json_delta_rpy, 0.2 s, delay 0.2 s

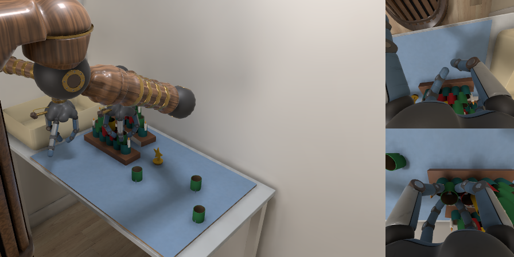R 576 132 125, 0 0 -100, 71 71 0, 42, tips 0 -32 178, 30 0 178, 1 30 178, -31 0 178. L 367 259 137, 0 0 -100, -58 81 0, 13, tips 0 16 179, 146 0 157, 0 -16 179, -146 0 157. Base. Camera -380 -985 1021, 69 52 -50, 63 -77 7

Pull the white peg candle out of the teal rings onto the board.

{"right": {"position": {"x": -0.2, "y": 0.1, "z": 6.6}, "grip": 0.14, "ring": {"ring_x": 0.5, "ring_y": -0.2, "ring_z": 1.0}}, "left": {"grip": 0.06}}
